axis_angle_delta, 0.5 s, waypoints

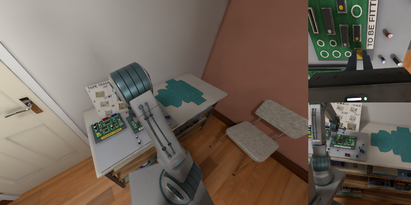R 477 135 63, 0 0 -100, -93 -38 0, 14. Base. Camera 3 128 727, 70 -20 -69, -27 -96 0

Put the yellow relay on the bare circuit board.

position: 0.3 0.7 -0.6; rotation: -0.01 0.00 -1.00 4.5; gripper: 0.0
base: 0.0 0.0 0.0
